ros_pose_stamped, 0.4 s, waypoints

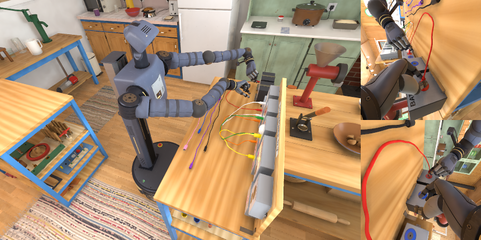R 626 281 920, 82 -9 -57, 11 99 0, 12, tips 16 28 124, 15 66 125, 7 44 74, -10 40 66, -22 39 59. L 677 459 922, 71 -23 -67, 30 95 -1, 0, tips 21 -40 124, 16 -60 125, 6 -45 62, -10 -43 56, -22 -42 51. Base. Camera 523 -786 1691, -25 67 -70, 96 28 -7
right_pose: {position: {x: 0.6260, y: 0.2807, z: 0.9205}, orientation: {x: 0.049, y: 0.885, z: -0.026, w: 0.462}}
right_gripper: {position: 0.0123}
right_thumb: {thumb_x: 0.0155, thumb_y: 0.0277, thumb_z: 0.1242}
right_index: {index_x: 0.0148, index_y: 0.0661, index_z: 0.1250}
right_middle: {middle_x: 0.0065, middle_y: 0.0439, middle_z: 0.0739}
right_ring: {ring_x: -0.0096, ring_y: 0.0403, ring_z: 0.0656}
right_little: {little_x: -0.0216, little_y: 0.0387, little_z: 0.0591}
left_pose: {position: {x: 0.6768, y: 0.4593, z: 0.9217}, orientation: {x: 0.136, y: 0.902, z: -0.065, w: 0.404}}
left_gripper: {position: 0.0000}
left_thumb: {thumb_x: 0.0212, thumb_y: -0.0396, thumb_z: 0.1235}
left_index: {index_x: 0.0156, index_y: -0.0596, index_z: 0.1252}
left_middle: {middle_x: 0.0065, middle_y: -0.0455, middle_z: 0.0624}
left_ring: {ring_x: -0.0104, ring_y: -0.0430, ring_z: 0.0560}
left_little: {little_x: -0.0219, little_y: -0.0418, little_z: 0.0510}
base: {forward: 0.0000, left: 0.0000, turn_left: 0.000}

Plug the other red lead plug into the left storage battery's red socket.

right_pose: {position: {x: 0.6277, y: 0.2813, z: 0.9190}, orientation: {x: 0.049, y: 0.885, z: -0.026, w: 0.461}}
right_gripper: {position: 0.0120}
right_thumb: {thumb_x: 0.0160, thumb_y: 0.0282, thumb_z: 0.1238}
right_index: {index_x: 0.0151, index_y: 0.0652, index_z: 0.1252}
right_middle: {middle_x: 0.0065, middle_y: 0.0440, middle_z: 0.0742}
right_ring: {ring_x: -0.0096, ring_y: 0.0396, ring_z: 0.0651}
right_little: {little_x: -0.0213, little_y: 0.0388, little_z: 0.0590}
left_pose: {position: {x: 0.6831, y: 0.4569, z: 0.9204}, orientation: {x: 0.134, y: 0.902, z: -0.065, w: 0.405}}
left_gripper: {position: 0.0001}
left_thumb: {thumb_x: 0.0202, thumb_y: -0.0717, thumb_z: 0.1067}
left_index: {index_x: 0.0228, index_y: -0.0256, index_z: 0.1070}
left_middle: {middle_x: 0.0064, middle_y: -0.0455, middle_z: 0.0623}
left_ring: {ring_x: -0.0106, ring_y: -0.0433, ring_z: 0.0559}
left_little: {little_x: -0.0215, little_y: -0.0417, little_z: 0.0509}
